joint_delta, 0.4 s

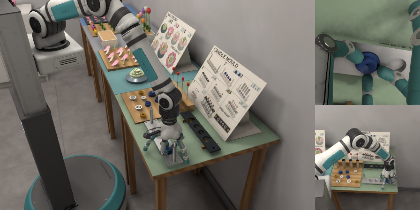R joints 66 62 82 0 36 -99, 307 -549 14, 0 0 -100, 83 56 0, 30, tips 0 -23 132, 90 -29 145, 14 19 132, -14 18 132, -90 -29 145. Torso joints 785. Camera -177 -1219 799, 45 69 -56, 84 -54 0

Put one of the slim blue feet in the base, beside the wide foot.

R482418581500501518501t500500500i520493486m500500500r500500500l480493486
